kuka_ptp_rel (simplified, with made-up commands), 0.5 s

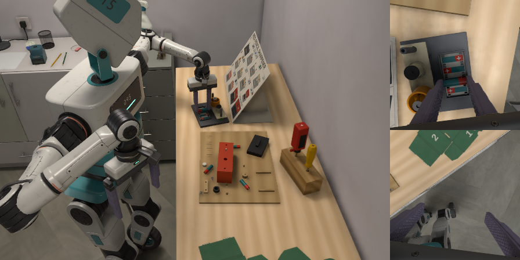R joints 125 69 -91 119 -63 111 -104, 330 -310 301, 0 0 -100, -36 -93 0, 128. L joints 111 113 -120 125 -103 86 -41, 249 476 39, 0 0 -100, -82 -57 0, 48. Torso joints 395. Base. Camera 722 -875 1094, -27 72 -64, 94 34 -3

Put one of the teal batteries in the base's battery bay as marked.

R: PTP_REL {A1 -0.03, A2 -0.21, A3 -0.02, A4 -0.10, A5 0.01, A6 -0.02, A7 0.08}
L: PTP_REL {A1 -0.93, A2 -0.44, A3 -1.66, A4 -0.72, A5 -0.96, A6 -2.41, A7 0.02}
L: GRIP(38.0)
